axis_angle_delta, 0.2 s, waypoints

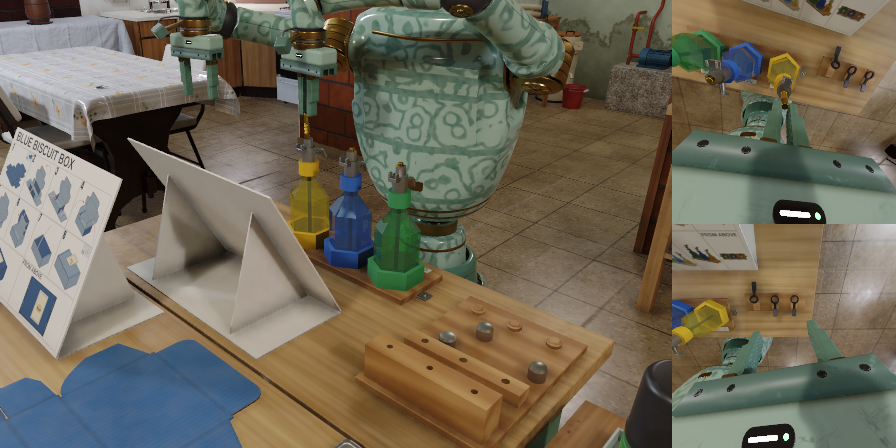R 393 -409 306, 1 0 -100, 0 -100 0, 62. L 382 -131 302, 0 -2 -100, -21 -98 2, 9. Base. Camera 1355 536 590, -77 -48 -42, -53 85 1

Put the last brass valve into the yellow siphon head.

right position: 0.0 0.0 0.0
left position: -0.2 0.2 0.0; gripper: 0.0
base: 0.0 0.0 0.0
